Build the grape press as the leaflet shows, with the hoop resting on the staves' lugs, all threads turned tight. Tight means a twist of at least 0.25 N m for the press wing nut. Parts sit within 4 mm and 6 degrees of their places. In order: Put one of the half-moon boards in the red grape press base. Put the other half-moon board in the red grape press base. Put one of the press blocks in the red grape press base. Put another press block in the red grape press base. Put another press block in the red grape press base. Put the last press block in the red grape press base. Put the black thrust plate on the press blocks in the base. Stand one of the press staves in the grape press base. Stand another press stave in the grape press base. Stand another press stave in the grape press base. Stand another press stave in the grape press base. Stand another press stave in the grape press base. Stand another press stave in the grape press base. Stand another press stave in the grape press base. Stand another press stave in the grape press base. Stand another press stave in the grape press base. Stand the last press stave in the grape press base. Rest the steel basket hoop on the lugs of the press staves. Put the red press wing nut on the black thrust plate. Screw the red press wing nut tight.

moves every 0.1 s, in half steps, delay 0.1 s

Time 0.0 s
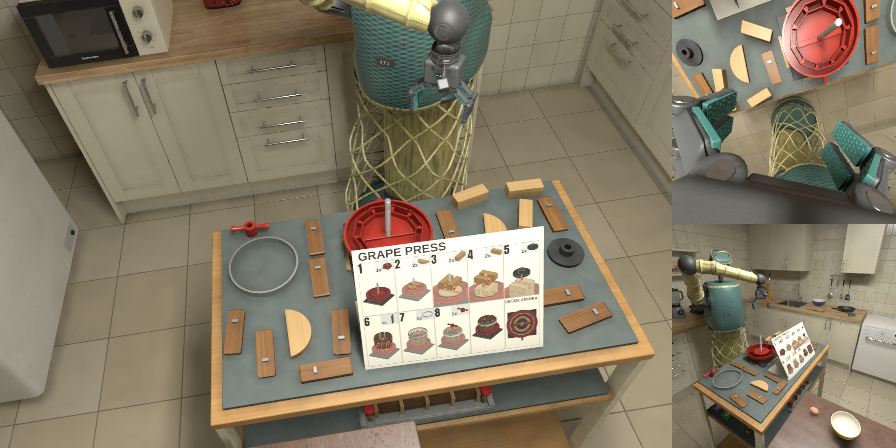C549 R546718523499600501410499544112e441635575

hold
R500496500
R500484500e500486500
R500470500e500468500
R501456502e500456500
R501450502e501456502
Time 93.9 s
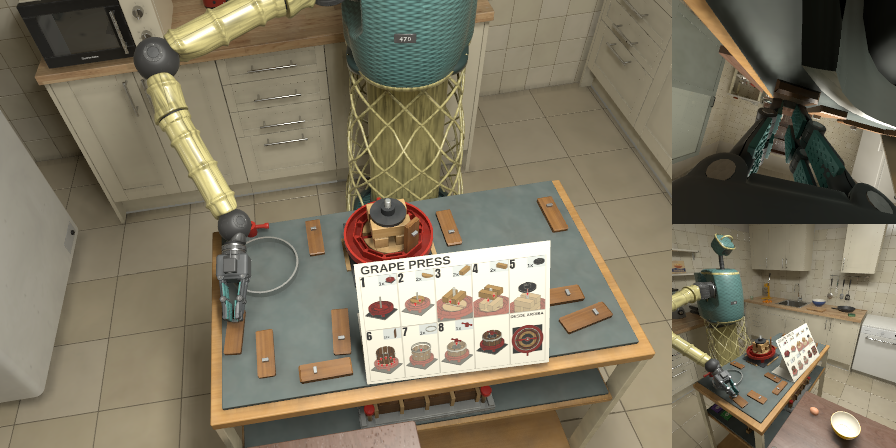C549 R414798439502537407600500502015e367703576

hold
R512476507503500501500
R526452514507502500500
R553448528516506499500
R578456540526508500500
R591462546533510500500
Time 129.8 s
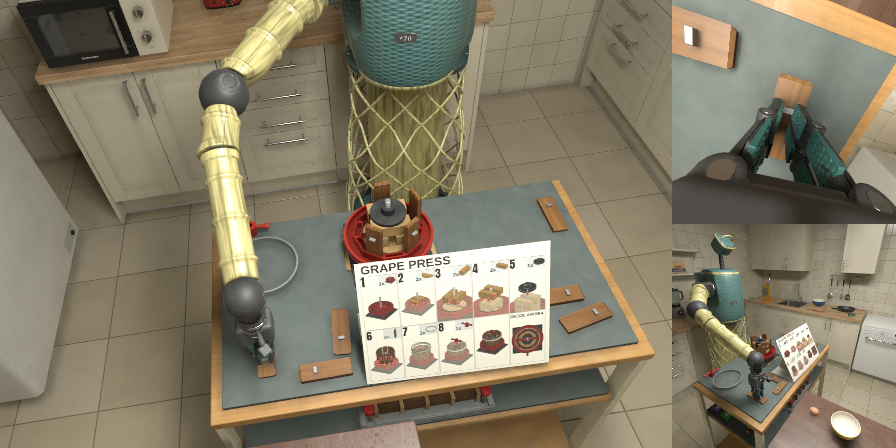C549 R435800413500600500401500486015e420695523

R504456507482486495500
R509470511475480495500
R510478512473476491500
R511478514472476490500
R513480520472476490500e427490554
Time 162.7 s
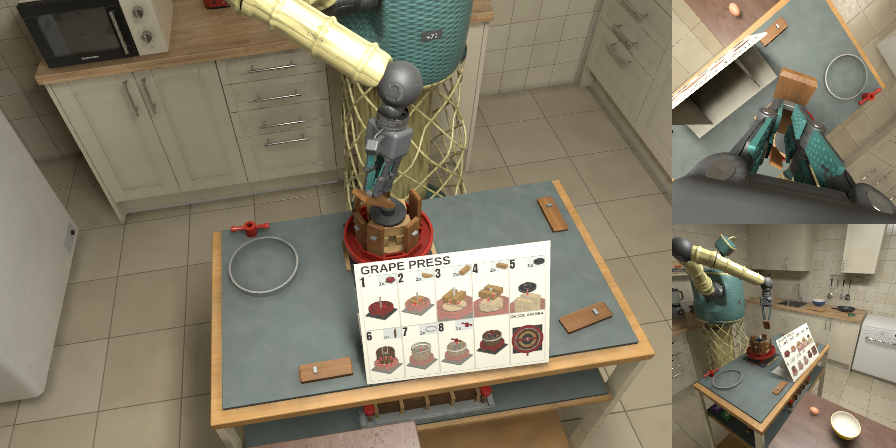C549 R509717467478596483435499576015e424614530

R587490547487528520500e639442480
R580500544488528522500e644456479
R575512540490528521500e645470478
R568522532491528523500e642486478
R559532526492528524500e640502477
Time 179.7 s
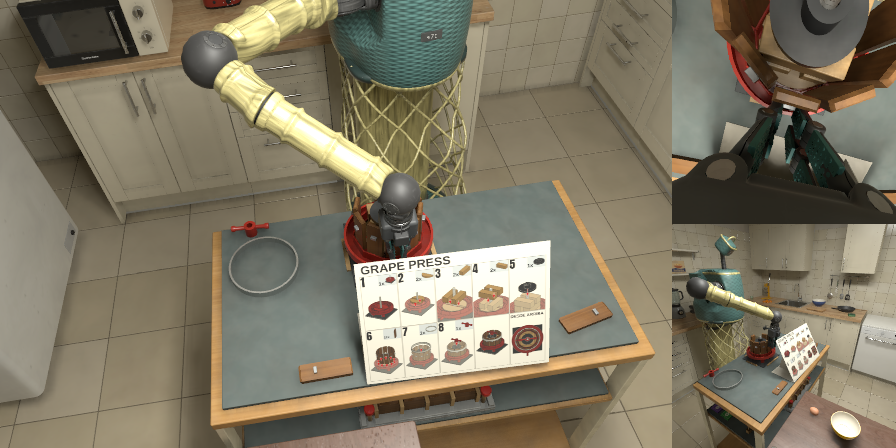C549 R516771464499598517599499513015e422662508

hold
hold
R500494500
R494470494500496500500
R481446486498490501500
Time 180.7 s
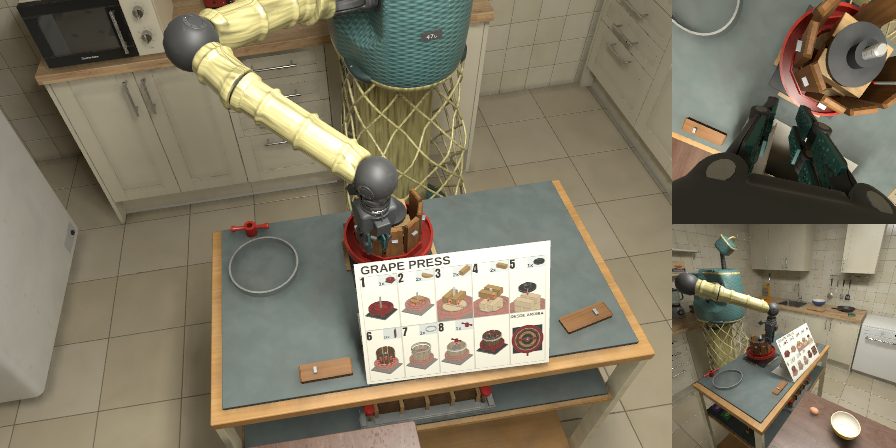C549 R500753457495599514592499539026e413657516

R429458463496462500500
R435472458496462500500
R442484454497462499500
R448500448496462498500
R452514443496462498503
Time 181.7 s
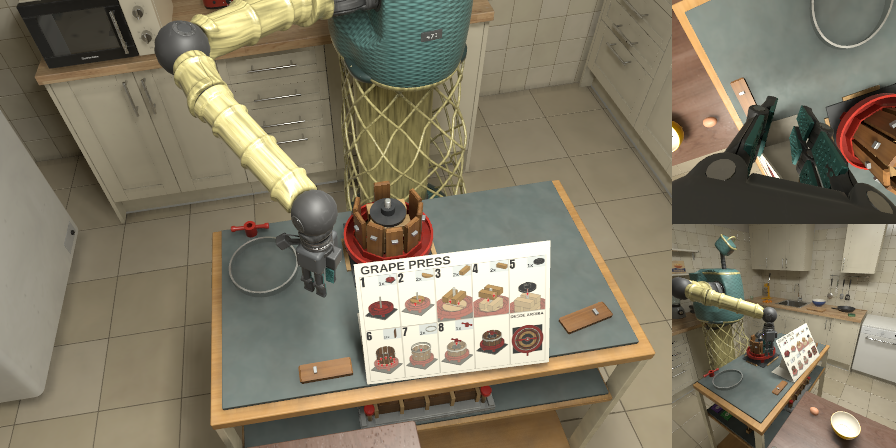C549 R471755428495600504544499590029e406662520

R479568430496462498500
R484568434496462498500
R490568440495462496500
R500568448497464495500
R507570455498464497500
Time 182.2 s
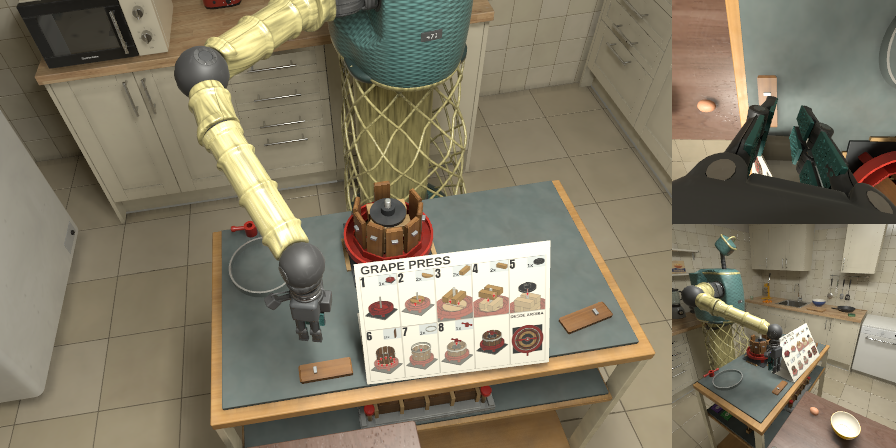C549 R466773410498600501510499600029e415672511

R512576464498464497500
R514580470498470497500
R511564484497482499500
R507544496
R504522502
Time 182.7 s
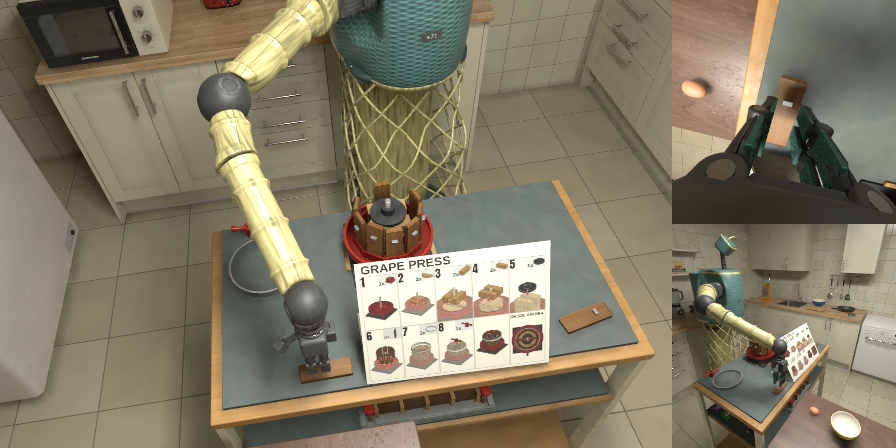C549 R468792402500600501485499599029e425685504

R502508503
hold
hold
R500500500
hold
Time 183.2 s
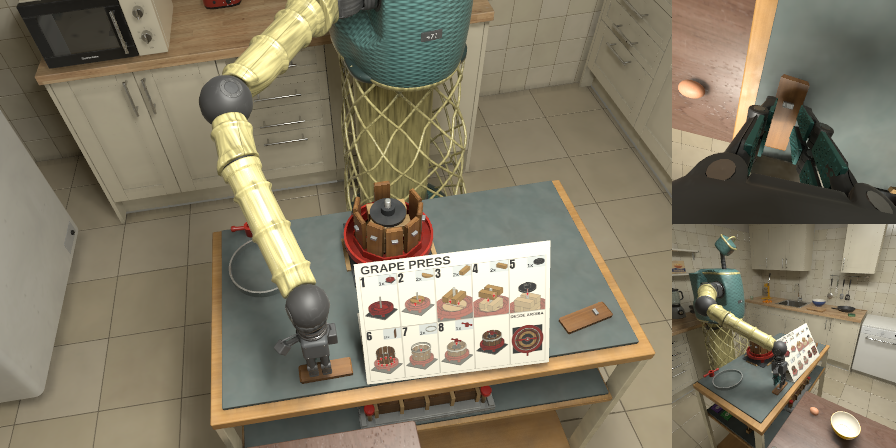C549 R468794402500600500485500599029e426686504

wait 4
R502498503
hold
hold
hold
R504512502
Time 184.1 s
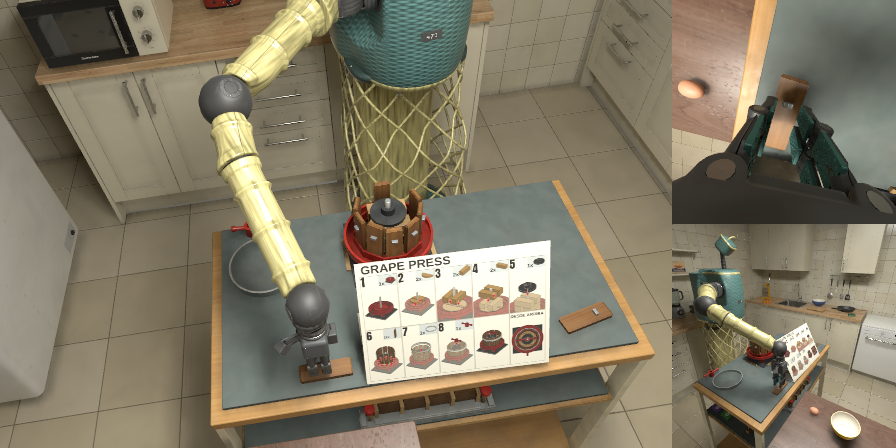C549 R468794402500600500485500599029e426686504

R503526505
R503530505502500499500
R501524502
hold
R503502501
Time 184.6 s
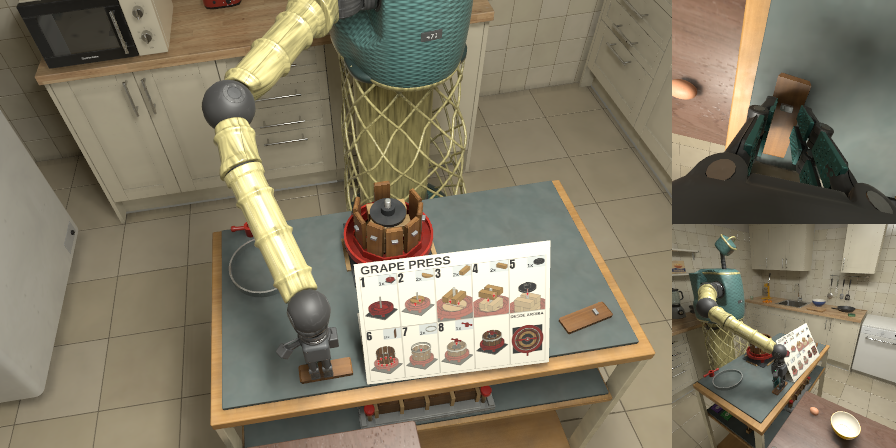C549 R469800403500600501485499599029e427690503

hold
R501500502500500500478
R501500502
hold
hold
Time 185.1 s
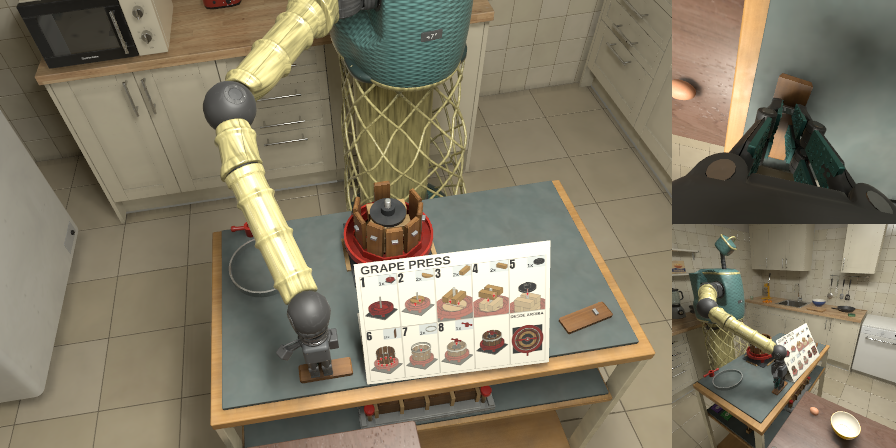C549 R469800403500600501485500599015e427690503

hold
hold
hold
R499466503498498504500
R499432503498494508500e482464509
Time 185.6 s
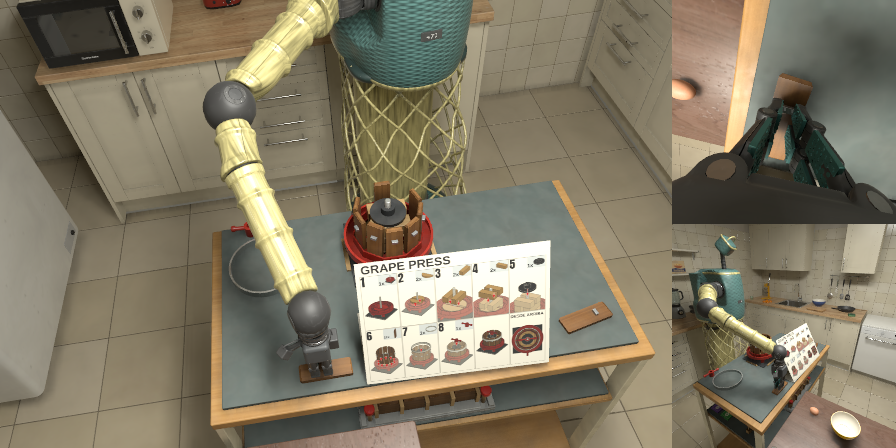C549 R469800403500600500485499599015e427690503

R497402507496490517500
R495392510495486522500
R497384509496484527500
R495386510494484528500
R495386508492484529500
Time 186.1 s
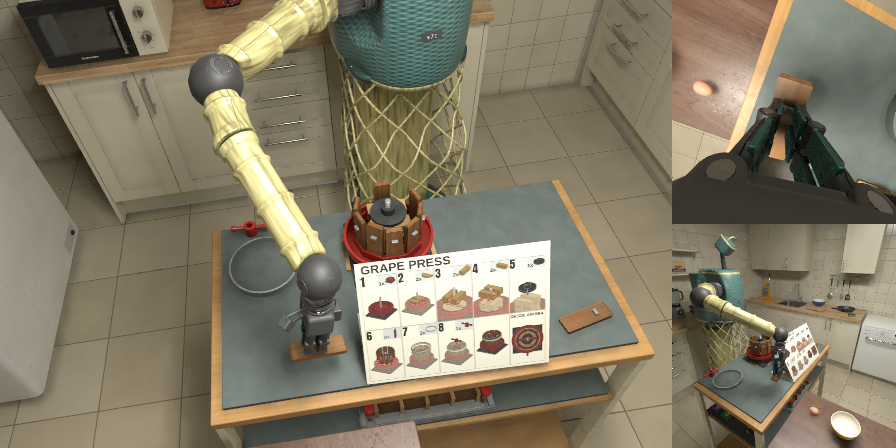C549 R467773405482598495473500596015e423675506

R494386509492484529500
R498386511491484527500
R501386516490484528500
R508390528488484529500
R519394538486482530500e493438523
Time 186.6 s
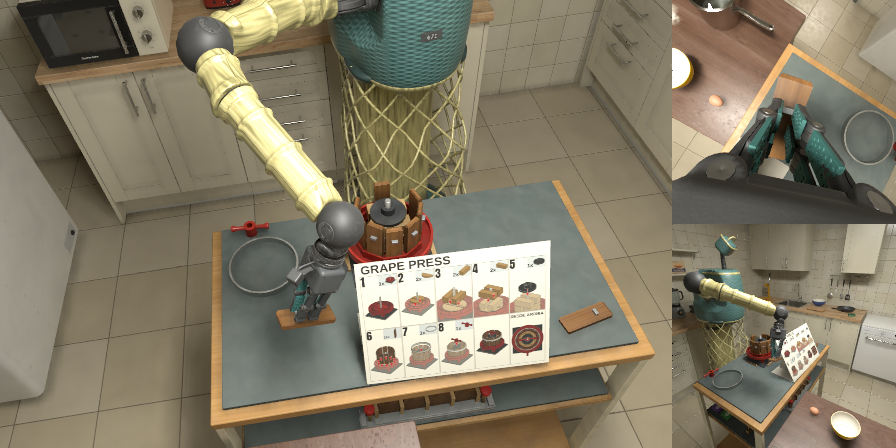C549 R466743408460590481459501591015e421656510

R531406552486482530500e493444523
R542418561485482529500
R552432574486482526500
R558446579486484526500
R563460583486486523500
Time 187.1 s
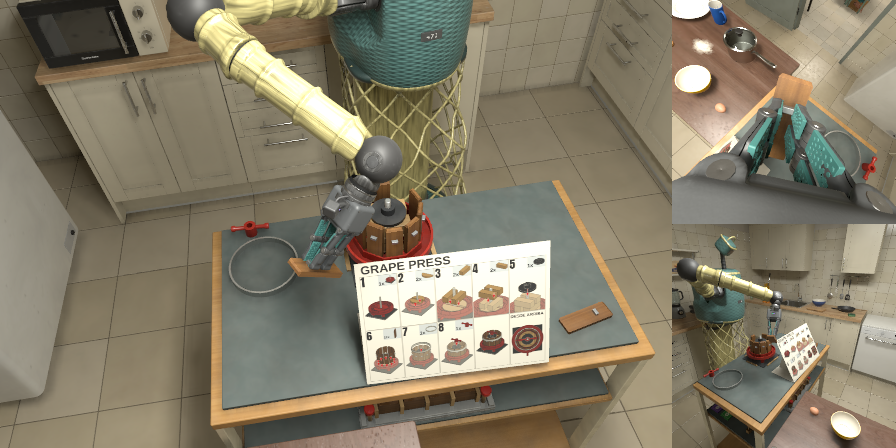C549 R476721424444573461443500582015e420640517

R568472584487488520500e526466500
R571482588487488518500
R571490588489488516500
R571496588488490515500
R572500587487490513500e571458485
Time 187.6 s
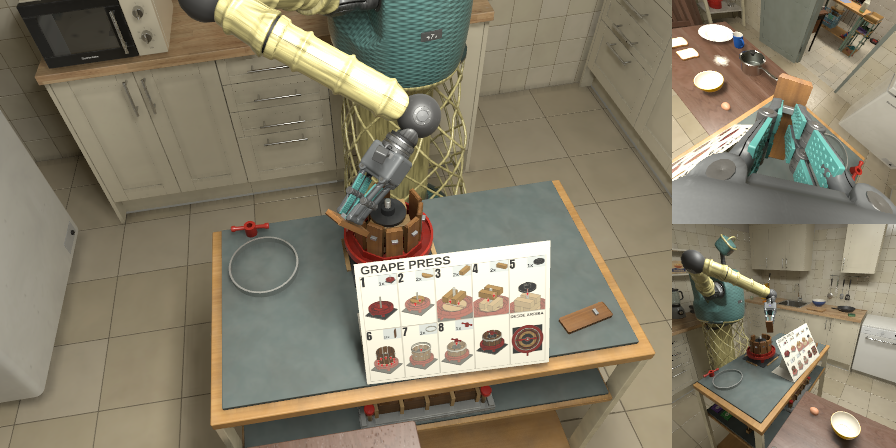C549 R494715447439557445433500575015e427630517

R571504585489490512500e603430494
R571506585491492513500e621422496
R569508586490492511500e612452490
R571512588490492511500e603480479
R566516588490492511500e605496475
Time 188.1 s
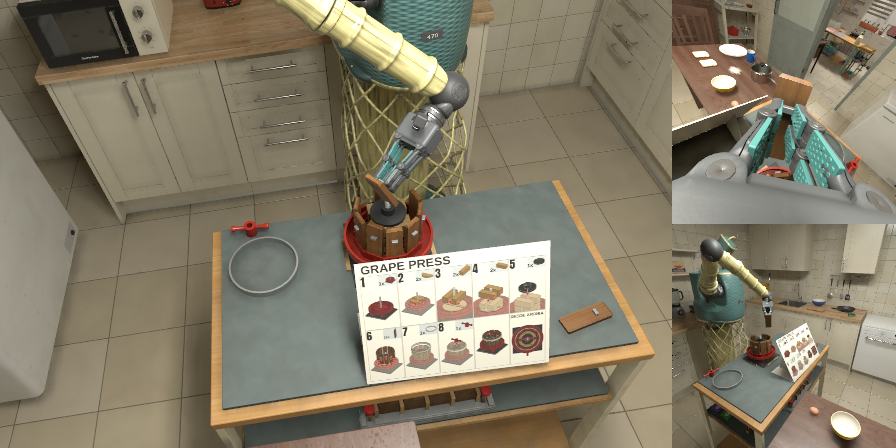C549 R513716470439543434427500568015e453615514

R566520588489492512500e614504474
R564522589488492510500
R565526591488490510500
R558530586488490510500
R549534580488492510500e636526489
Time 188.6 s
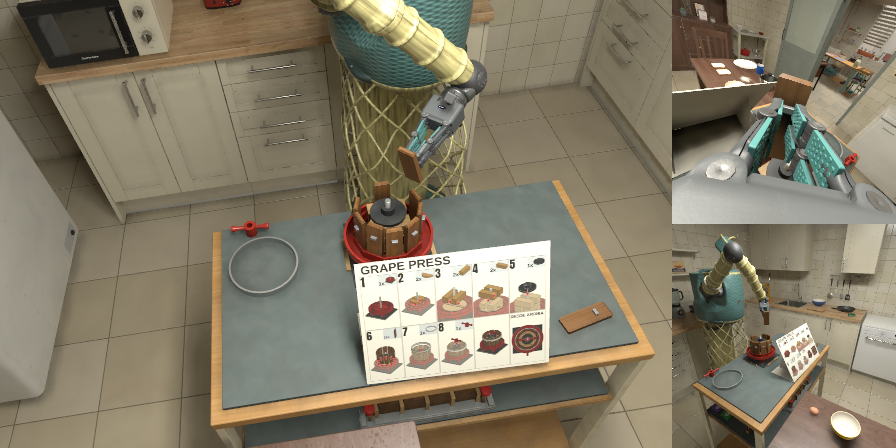C549 R530722493442529424421499561015e483616508

R540540577488492510500e651518506
R533548574488492510500e665518520
R525554572487492509500e665528527
R506570565488492508500e655554524
R487588554488492508500e645580519
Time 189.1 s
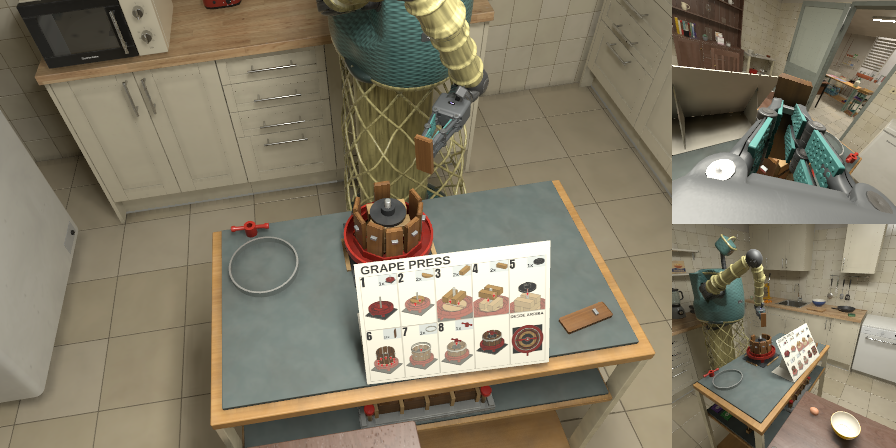C549 R539734513446514417416500554015e524623510

R470598543490492506500e627600513
R465598534492494505500e605612511
R462594526492494505500e587614510
R463586517493496504500e565608508
R473558498497498502500
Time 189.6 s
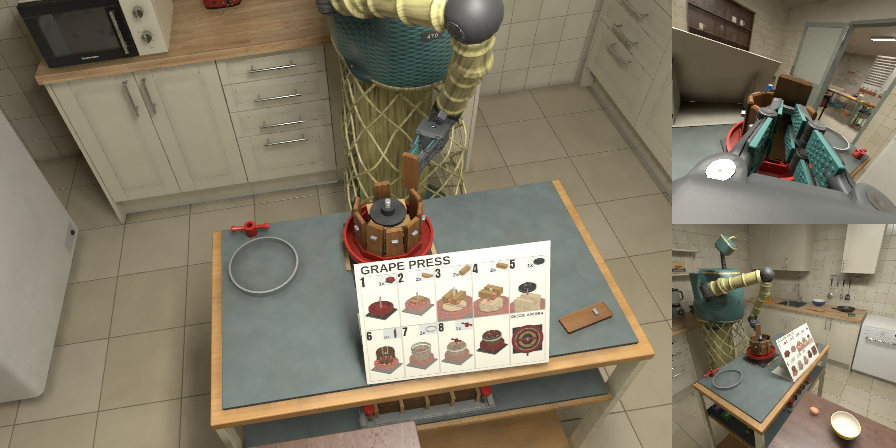C549 R530759522453501412412499547015e557650514

R482532483
R490514485
hold
R500500500
hold
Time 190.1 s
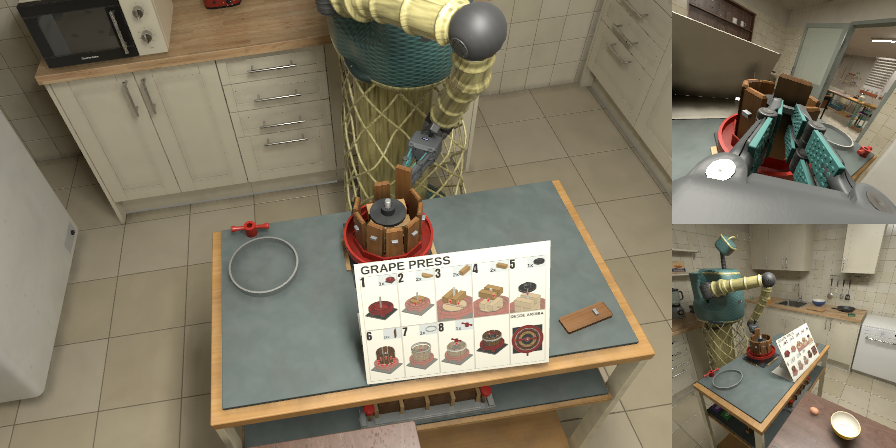C549 R527766520453501412412499547015e560660513

hold
hold
R499500498
R495504484
R489510472498498501500
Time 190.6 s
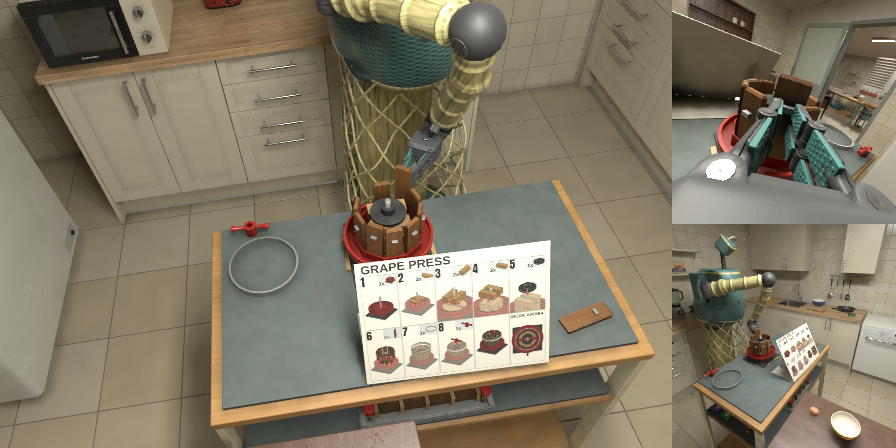C549 R527766520453501412412499547015e560660513

R487516473
R492518484
R500516496
R502516503
R502518503
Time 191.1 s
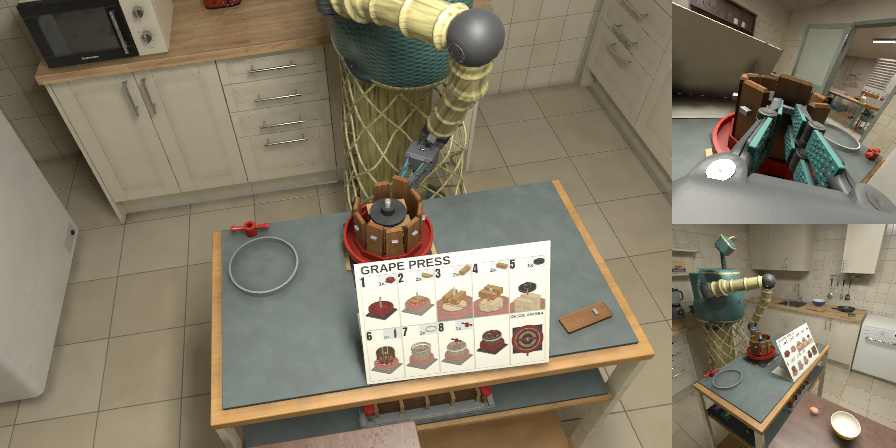C549 R525770515453500411411499547015e559662512

R501520502
R500520500
R500522500
R500514500
hold
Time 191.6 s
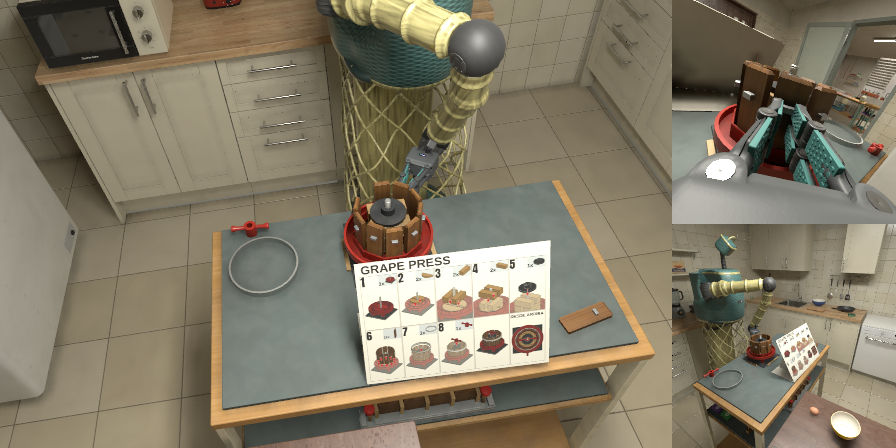C549 R525776515453500411411499547015e560668512

hold
R498500501502500499511
hold
R500500500
hold
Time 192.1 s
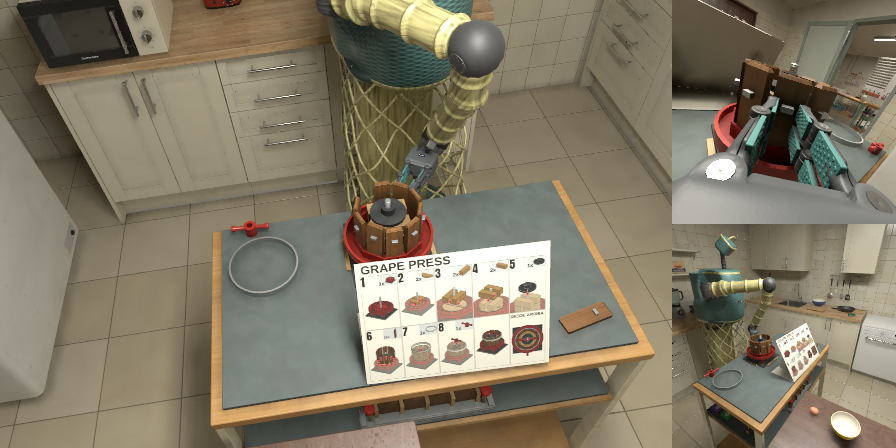C549 R525776515454501411411499546026e560669511

R510498508500498500500
R527496520502494499500
R547492515508486497500
R566484491516476495500
R573480472519470493500
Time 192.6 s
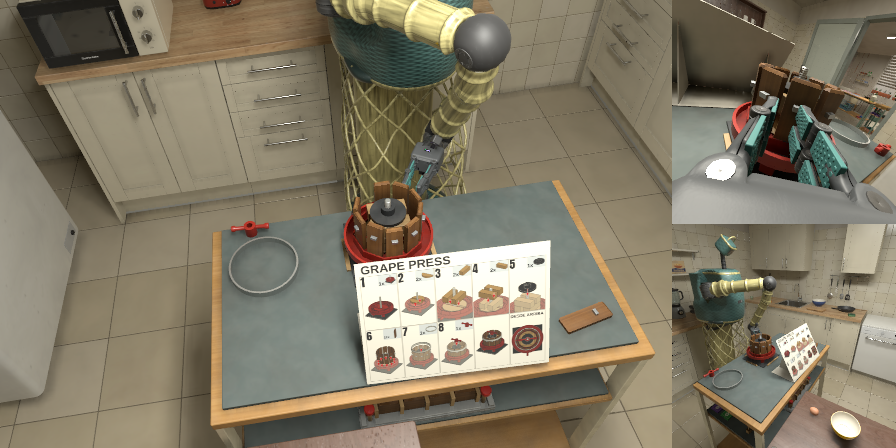C549 R532775517460505408408498540026e563667514

R573480465520468494500e474426500
R573480462520468494500e451430486
R572480461521468496500e433432477
R572480464519466497500e440432484
R570480465521466499500e444430493
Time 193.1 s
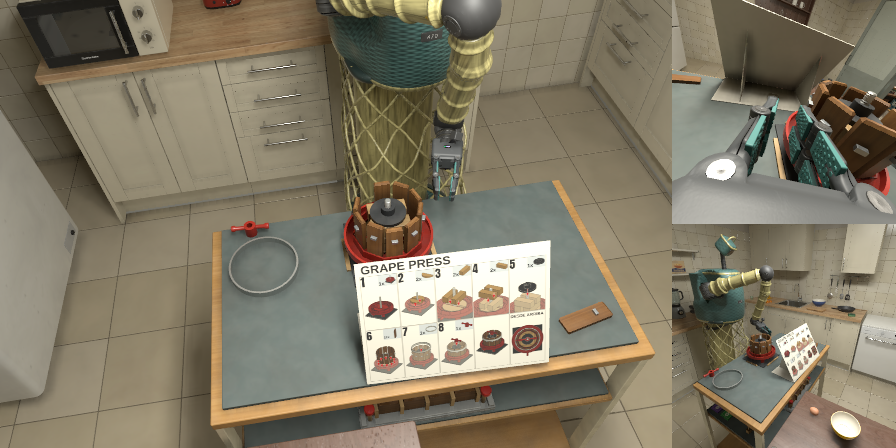C549 R552770507488524404401498512026e556648514

R568484466521466499500e428438484
R568488466522466500500e426442485
R562494467521466503500
R562496470521466503500
R562498474521466503500
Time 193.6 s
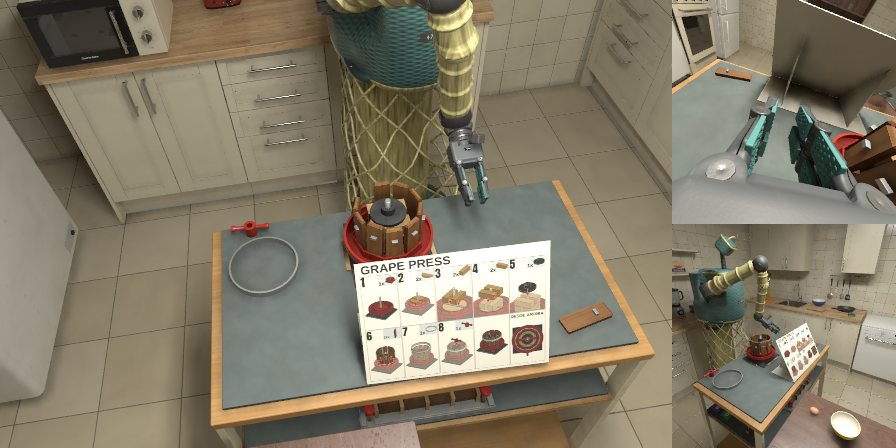C549 R570767498516542411402498482026e540631512

R560502476520466506500
R554508473521466508500
R550510475521468508500
R551512477520468509500
R551512479518466510500
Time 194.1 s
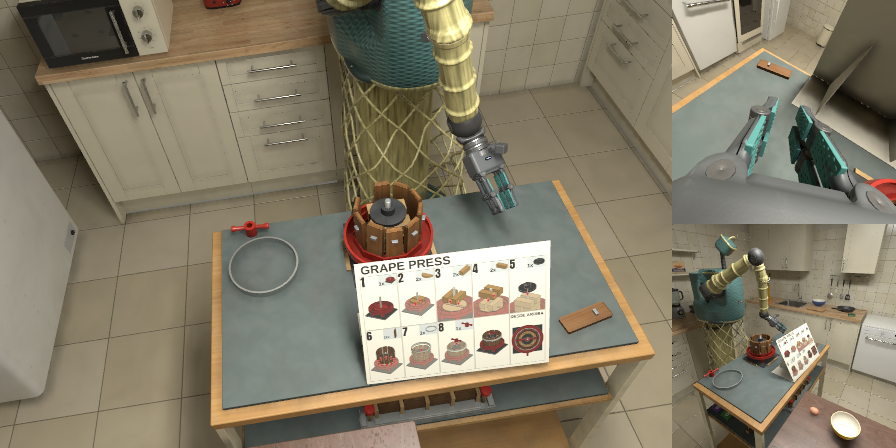C549 R585769491537559428412499453026e532620515

R549516480518466513503
R545520481518468513500
R544522479518470513500
R542522480517468515500
R540522481515468516500
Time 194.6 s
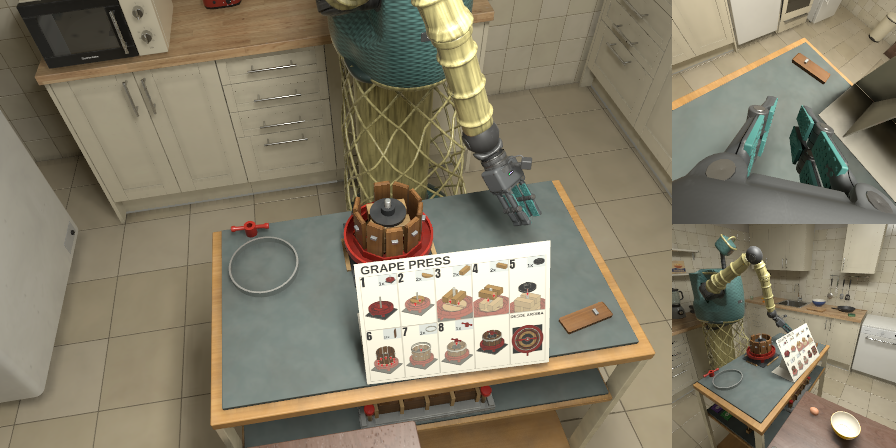C549 R598774486548574452429499429029e529618515

R542524480512468516500
R541524479512468516500
R540522477511468517500
R539518472509468518500
R538518471509468518500
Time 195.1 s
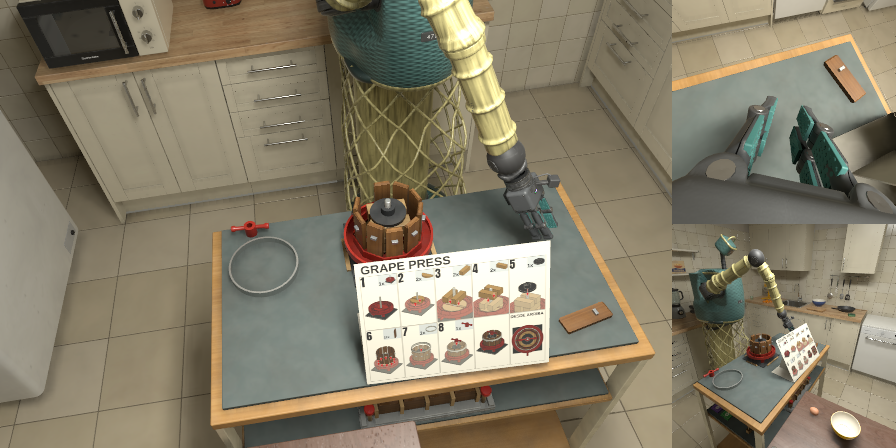C549 R609780480546585476454499411029e531622513

R535518466507470519500
R533516462506470520500
R532516458506468520500
R532512453503468519500
R529510446501470521500
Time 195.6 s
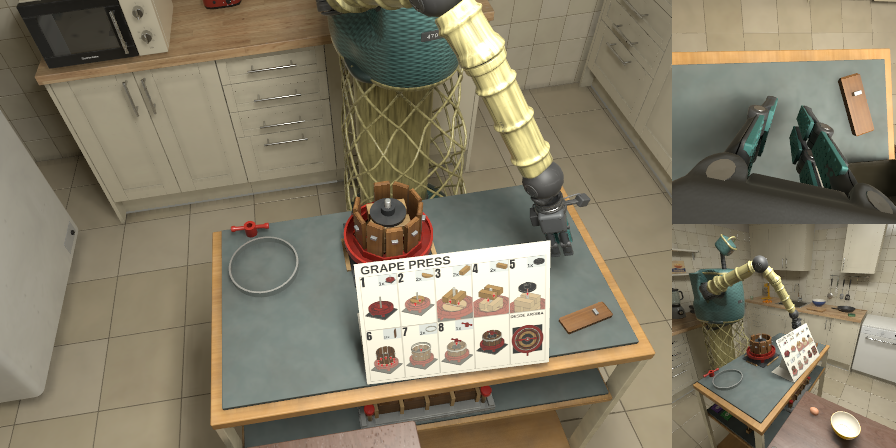C549 R618785469534594494482500402029e538632511

R528508439501470521500
R525506432501470521500
R522504424499468520500
R522504419496468519500
R522504419494470520500
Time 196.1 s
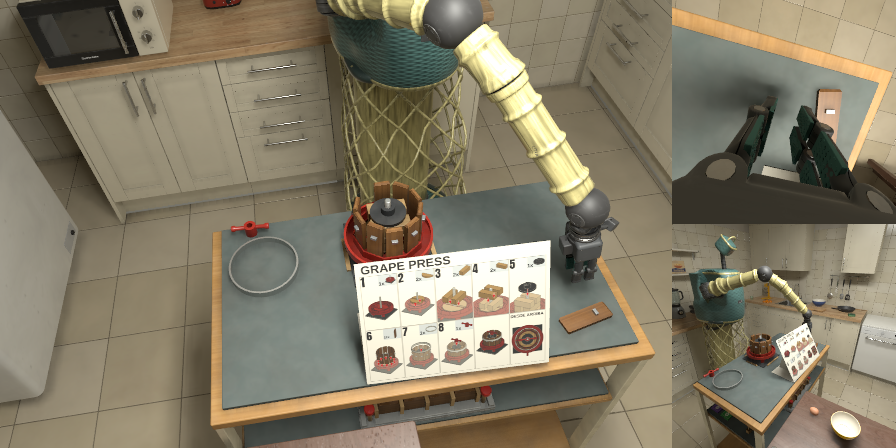C549 R625787451516599503512501401029e546648508

R520508420494470520500
R519516426493472519500
R514526444493480512500
R505534475496490505500
R500528496
